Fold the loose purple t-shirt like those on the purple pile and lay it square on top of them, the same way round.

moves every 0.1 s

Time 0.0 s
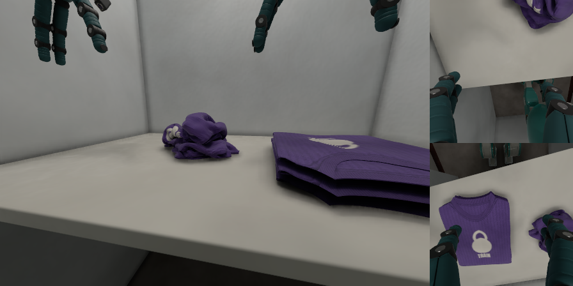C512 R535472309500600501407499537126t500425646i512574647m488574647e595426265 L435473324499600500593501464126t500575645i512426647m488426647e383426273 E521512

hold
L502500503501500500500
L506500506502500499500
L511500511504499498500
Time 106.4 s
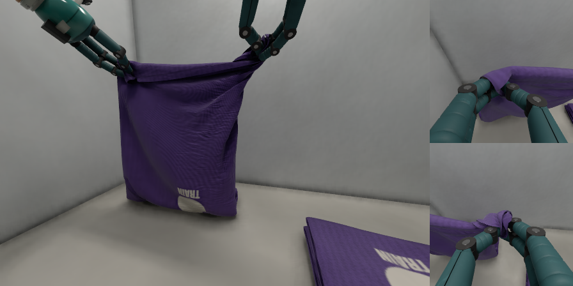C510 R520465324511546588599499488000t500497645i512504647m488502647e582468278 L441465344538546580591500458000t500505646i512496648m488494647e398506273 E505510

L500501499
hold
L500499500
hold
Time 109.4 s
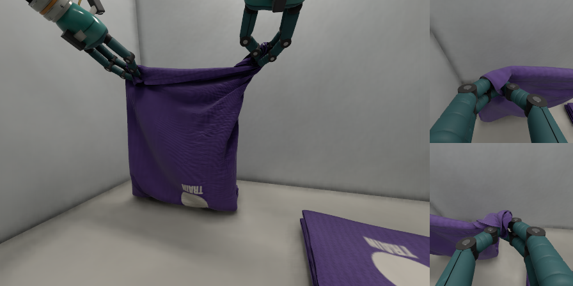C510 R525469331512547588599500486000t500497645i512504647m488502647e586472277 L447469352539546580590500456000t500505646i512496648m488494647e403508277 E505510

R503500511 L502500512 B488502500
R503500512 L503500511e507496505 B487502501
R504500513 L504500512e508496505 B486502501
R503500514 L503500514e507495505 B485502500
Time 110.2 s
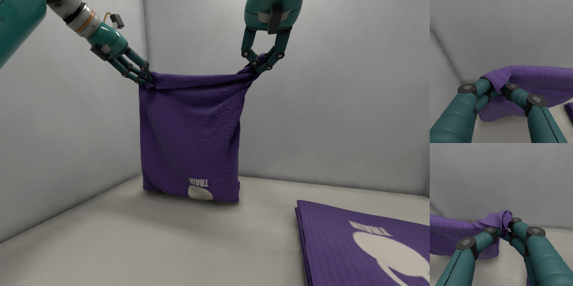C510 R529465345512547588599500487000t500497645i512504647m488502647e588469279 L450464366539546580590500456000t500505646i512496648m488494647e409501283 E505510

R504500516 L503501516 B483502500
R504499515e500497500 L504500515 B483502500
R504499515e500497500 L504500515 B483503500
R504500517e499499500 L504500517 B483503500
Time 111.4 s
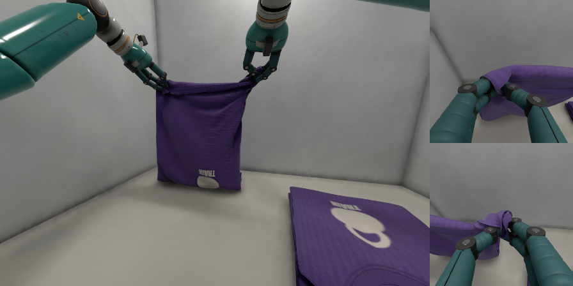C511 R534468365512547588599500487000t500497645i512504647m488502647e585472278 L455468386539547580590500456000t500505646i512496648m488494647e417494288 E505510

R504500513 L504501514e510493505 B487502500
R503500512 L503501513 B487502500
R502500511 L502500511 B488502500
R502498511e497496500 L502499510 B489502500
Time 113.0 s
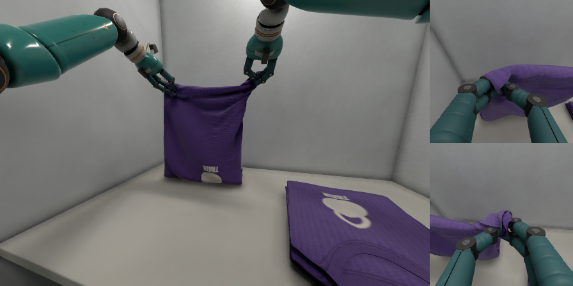C510 R536469378512547588599500486000t500497645i512504647m488502647e580471281 L458469400539547579590500456000t500505646i512496648m488494647e424486293 E505510

hold
hold
hold
hold
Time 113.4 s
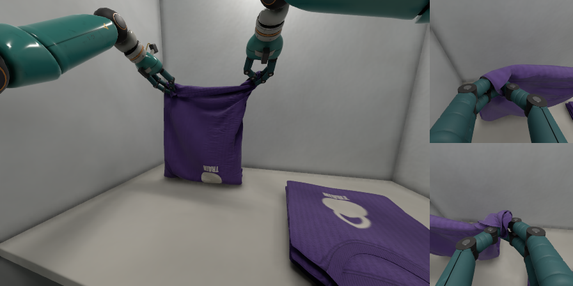C510 R536469378512547588599500486000t500497645i512504647m488502647e580471281 L458469400539547579590500456000t500505646i512496648m488494647e424486293 E505510

R500500500
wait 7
R500502498 L500502498
R499504495499500500500 L499504495
R499507493 L497507493499500501500
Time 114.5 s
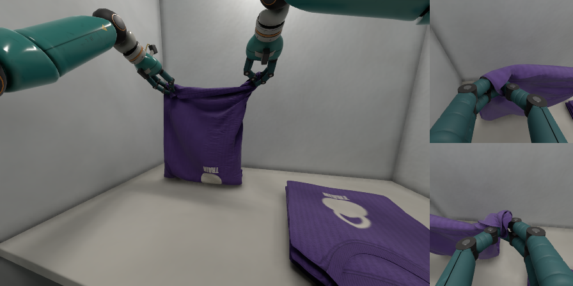C510 R536470377512547587599500486000t500497645i512504647m488502647e580471281 L458470399539547579590500456000t500505646i512496648m488494647e424487293 E505510

R497509491499500500500 L497508491
R497511488498500500500 L497510489499500500500
R497512486 L496512487498500500500
R497513486498500500500 L496512486498500501500
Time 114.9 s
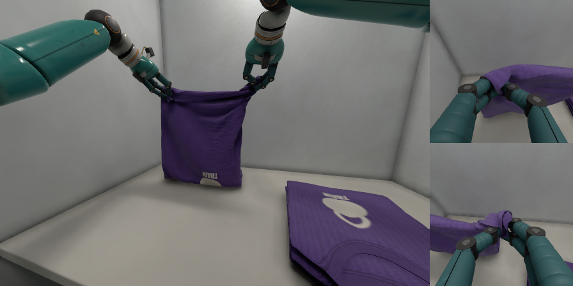C510 R535475372512549586599500486000t500497645i512504647m488502647e583474280 L456475394538549578590500456000t500505646i512496648m488494647e420493291 E505510

R497514487 L496513486
R497513487498501501500 L496513487498500501500
R497513487 L496513487
R497512486498500500500 L497512487498500501500
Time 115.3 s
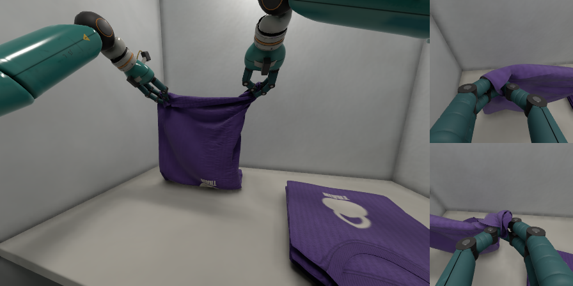C510 R533481366512551585599500486000t500497645i512504647m488502647e585478279 L455481388538551577590500456000t500505646i512496648m488494647e416500288 E505510

R497513486498500500500e506504498 L496513486e495515493
R497513486498500500500 L496512486
R497514487498500500500 L496513487498500500500
R497514487498500500500 L496513487498500501500
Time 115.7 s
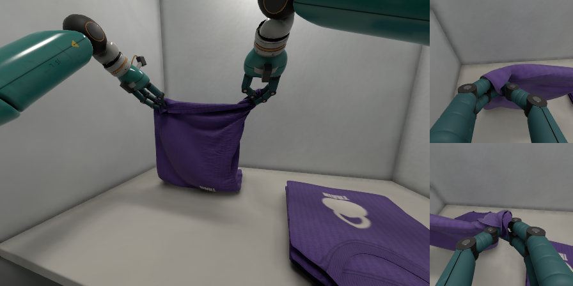C510 R532487360512553584599500486000t500497645i512504647m488502647e587481279 L453486382537553576590500456000t500505646i512496648m488494647e413506285 E505510

R497513487498500500500 L496513487498500501500
R496513486 L497513487498500501500
R496513486498500500500 L497512487
R497513487 L496513486499500501500
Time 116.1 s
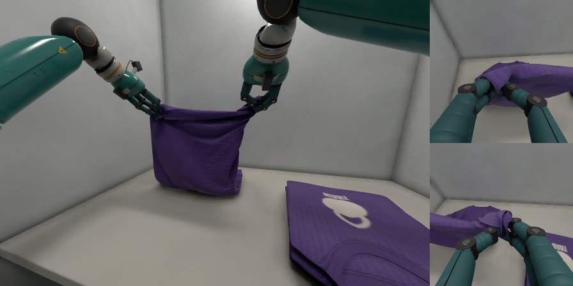C510 R530492354512555583599500486000t500497645i512504647m488502647e588484278 L452492376537555575590500456000t500505646i512496648m488494647e410511281 E505510

R497513487498501501500 L496513486498500501500
R497513486498501501500e502505498 L496513487e496512492
R496513486498500500500e502504498 L496513487498500501500
R497513486498500500500e502506498 L497513487
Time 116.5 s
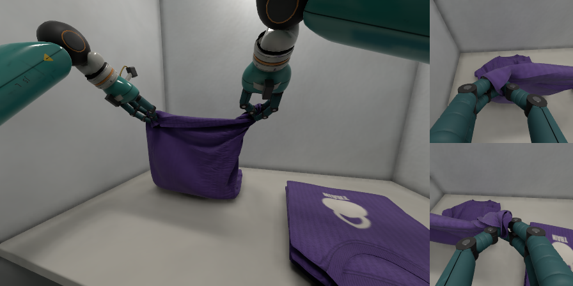C510 R528498348512557581599500486000t500497645i512504647m488502647e589487277 L450498370536557574590500456000t500505646i512496648m488494647e407517277 E505510

R497513486498500500500e501507499 L497512487498500501500
R497514487498500500500 L496514486
R496513487498500500500 L496512486
R496512487498500500500 L496512487498500501500
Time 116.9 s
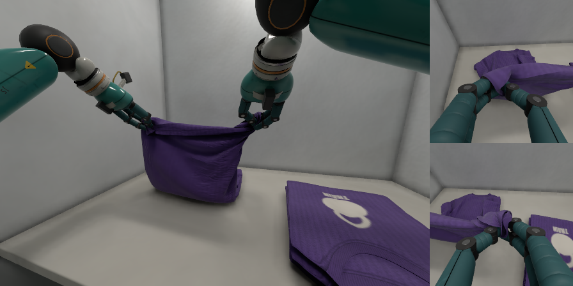C510 R527504342512559580599500486000t500497645i512504647m488502646e589491276 L449504364535559573590500456000t500505646i512496648m488494647e404521273 E505510

R497513486498500500500 L496512487
R497513486 L497513487498500501500
R497513487498500500500 L497513487
R497513487 L496513486498500501500
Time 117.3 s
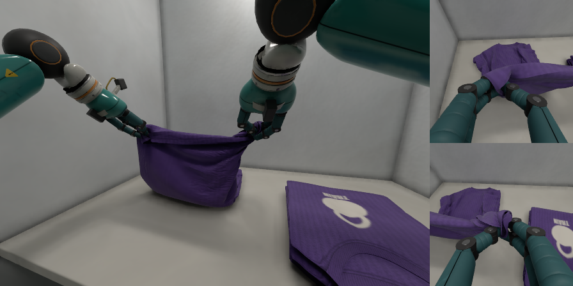C510 R525510336511561578599500486000t500497645i512504647m488502646e589495276 L447510358535561571590500456000t500505646i512496648m488494647e401525268 E505510

R497514486498501500500e500506498 L496514486e497511488
R497513486498501500500e499505499 L496513487
R496512487498500501500 L497512487498500500500
R497512488e497515497 L497512488498500501500
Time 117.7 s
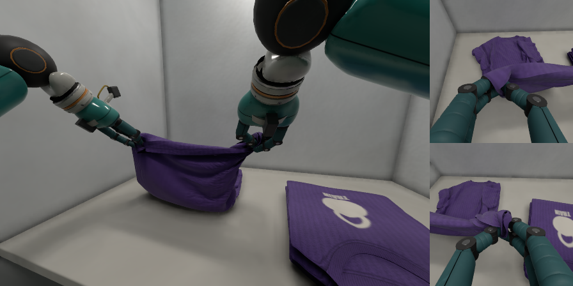C510 R524515330511563577599500485000t500497645i512504647m488502646e589498275 L446515352534563570590500456000t500505646i512496648m488494647e400529263 E505510

R498510490499500500500e495519496 L497509490
R498508492498500500500e495515497 L498508492499500501500
R499504495 L498505495
R499502498 L499503497
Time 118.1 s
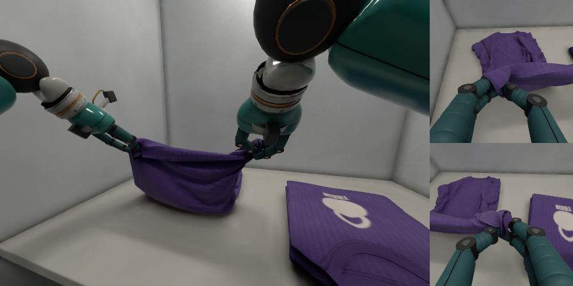C510 R523518327511565576599500485000t500497645i512504647m488502646e587504274 L445519349534564569590500456000t500505646i512496648m488494647e398531260 E505510

hold
hold
R500500500
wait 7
L500500501
R500500501 L500500502 B499500500
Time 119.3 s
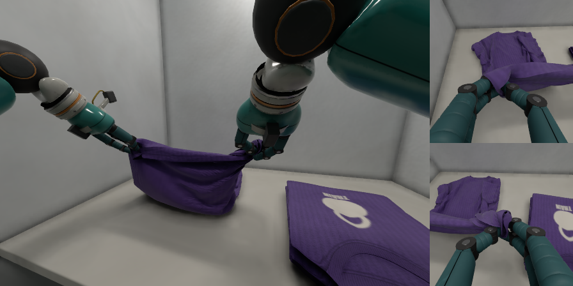C510 R523518327511565576599500485000t500497645i512504647m488502646e587504274 L445519350534564569590500456000t500505646i512496648m488494647e398531260 E505510

R501500502 L501500503 B498500500
R501500503 L501500503 B496501500
R502500505 L501499504 B495501500
R501500506 L501500506 B493501500
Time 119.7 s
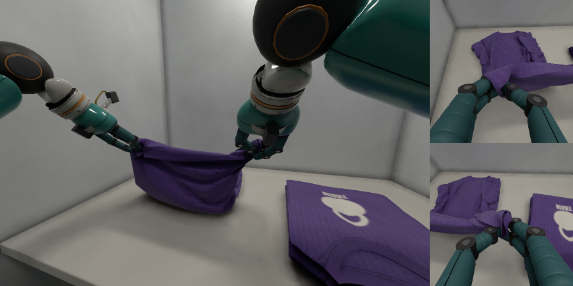C510 R524518329511565576599500485000t500497645i512504647m488502646e587504273 L445518351534564569590500456000t500505646i512496648m488494647e398531261 E505510

R502500507 L502500508 B492502500
R503500508 L503500508 B491502500
R502499510 L502500509 B490502500
R503500511 L503500511 B489502500
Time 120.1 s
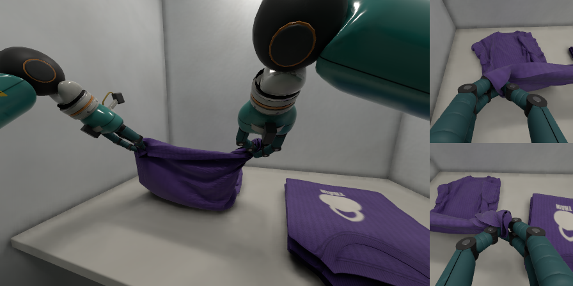C510 R525520332511565575599500486000t500497645i512504647m488502646e589504273 L447520354533564569590500456000t500505646i512496648m488494647e401531262 E505510

R503499511 L503500511 B488502500
R504500512e502495501 L503500512 B487502500
R504500513 L503500513 B486503499
R504500514 L504500514e509496509 B485503499
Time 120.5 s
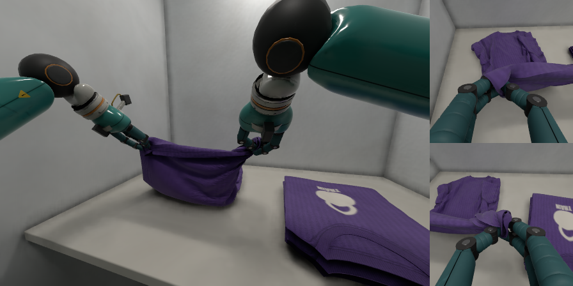C510 R528516335511565575599500485000t500497645i512504647m488502646e590499270 L449516357534564569590500456000t500505646i512496648m488494647e404525263 E505510

R504499515 L504500514e510496509 B485503500
R504499515 L504500514e508495509 B484503500
R504500516 L504500515500500500500e507494510 B484503500
R504500515 L504500515e508494510 B484503500
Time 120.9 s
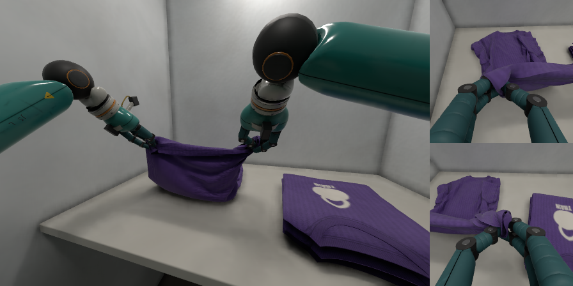C510 R527518341510565576599500486000t500497645i512504647m488502646e588500271 L448518362533564569590500457000t500505646i512496648m488494647e406525266 E505510

R504499515 L504500516 B484503500
R505500516 L505501516 B483503500
R504500516 L505500515 B483503500
R504500515 L504499514 B484503500
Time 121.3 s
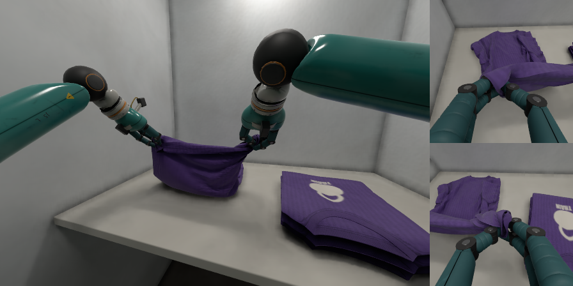C510 R530514349511565575599500485000t500497645i512504647m488502646e587496272 L451515371534564569590500456000t500505646i512496648m488494647e409519272 E505510

R504500515 L503500515 B484503500
R504501515 L504501515 B485503499
R504500514e499495502 L504500514 B485503499
R503499513 L504500513 B486503500
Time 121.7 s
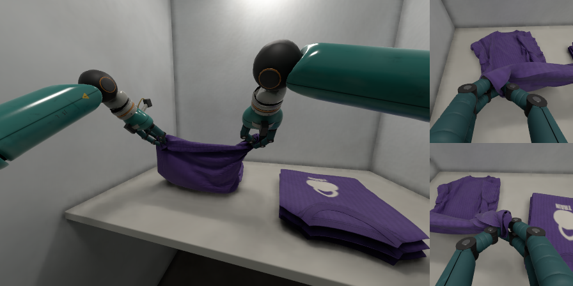C510 R532518356511565575599500486000t500497645i512504647m488502646e587498273 L454518377533564569590500456000t500505646i512496648m488494647e413518275 E505510

R503500512 L503501512 B487502500
R503500512 L503500512 B488502500
R504500512 L504500511 B489502500
R503500510 L503500509 B490502500
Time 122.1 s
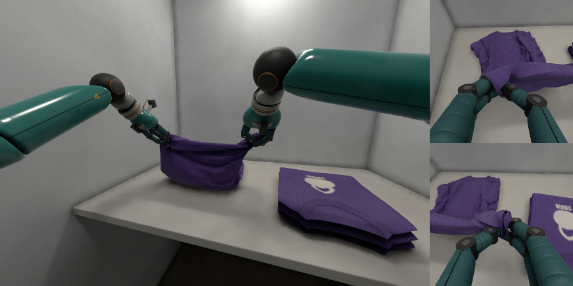C510 R533518363510565576599500486000t500497645i512504647m488502646e586497277 L454518384533564569590500457000t500505646i512496648m488494647e416516279 E505510

R502500508 L502501508 B491502500
R502500507 L502500508 B492502500
R502500506 L502499507e507496504 B493501500
R502500506 L501500505e506498503 B494501500
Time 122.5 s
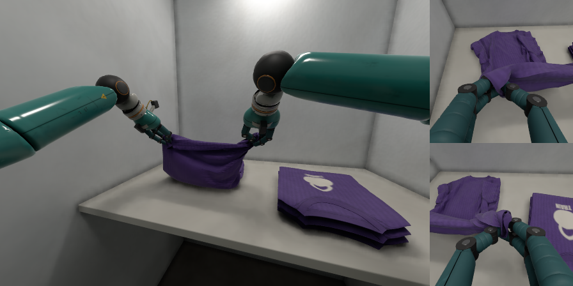C510 R534518364511565575599500486000t500497645i512504647m488502646e584497275 L456518386534564569590500456000t500505646i512496648m488494647e418513281 E505510

R501500504 L501500503 B496501500
R500500502 L500501502 B497500500
L500500502
R501500501
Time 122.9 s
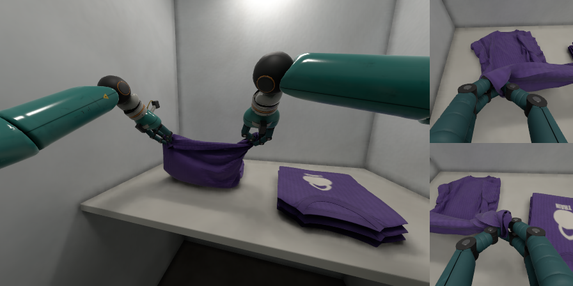C510 R535518365511565576599500486000t500497645i512504647m488502646e584496275 L457518387533564569590500456000t500505646i512496648m488494647e419513281 E505510

hold
hold
hold
hold
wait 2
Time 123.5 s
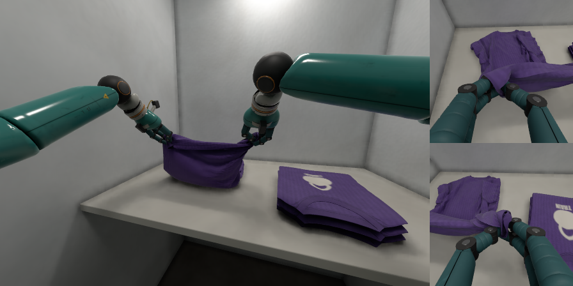C510 R535518366511565576599500486000t500497645i512504647m488502646e584496275 L456518387533564569590500456000t500505646i512496648m488494647e419513281 E505510

R499502498 L499502498
R499504496 L499504496
R498506494 L498506494
R498508492 L497507493
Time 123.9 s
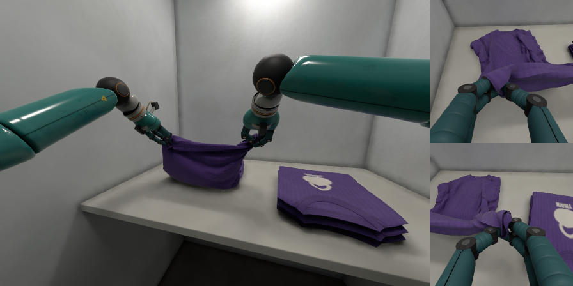C510 R534519364511565576599500486000t500497645i512504647m488502646e585498274 L456519386533564569590500456000t500505646i512496648m488494647e418515280 E505510

R497511490499500500500 L496510491
R497512489 L496511489
R496511489 L496512488499500500500
R497512489e501514495 L496512489
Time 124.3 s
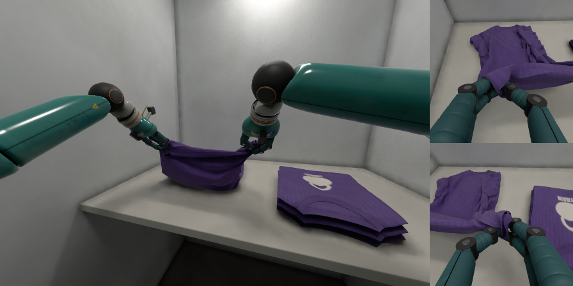C510 R533524360511565575599500486000t500497645i512504647m488502646e586501273 L454524381533564569590500456000t500505646i512496648m488494647e415519276 E505510

R496512489e498518494 L496512489
R496512488e498517494 L495512489
R496511489e498517493 L495511489
R497512489e496520492 L496512488499500501500
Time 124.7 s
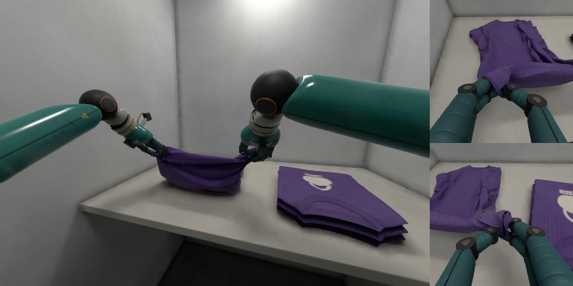C510 R531529355511565575599500486000t500497645i512504647m488502646e585509270 L453530376534565569590500456000t500505646i512496648m488494647e412524271 E505510

R497513489499500500500e497518492 L496512488
R496511489e496517492 L496511489
R496512489e495519491 L496512489
R496512488 L496513489
